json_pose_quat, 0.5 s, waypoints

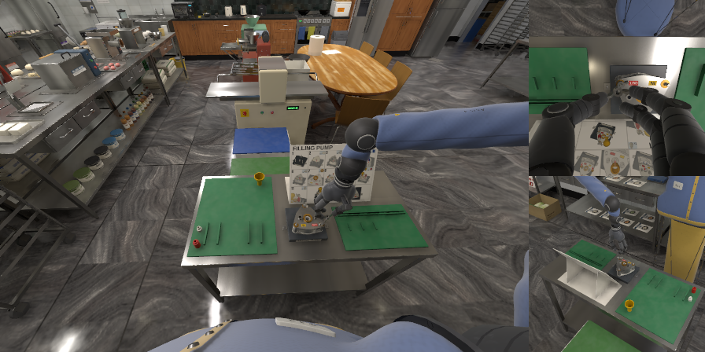R 534 -277 157, -1 2 -100, 5 100 2, 25, tips 0 -26 176, 15 29 178, -15 16 176. Base. Camera 136 -11 808, 68 -2 -73, -3 -100 0
{"arm": {"position": [0.534, -0.277, 0.157], "rotation": [0.007, -0.026, -1.000, -0.008], "gripper": 0.025, "thumb": [0.000, -0.026, 0.176], "index": [0.015, 0.029, 0.178], "middle": [-0.015, 0.016, 0.176]}, "base": [0.000, 0.000, 0.000]}

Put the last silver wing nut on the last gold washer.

{"arm": {"position": [0.536, -0.176, 0.145], "rotation": [0.009, -0.002, -1.000, -0.016], "gripper": 0.010, "thumb": [0.000, -0.017, 0.173], "index": [0.015, 0.014, 0.174]}}
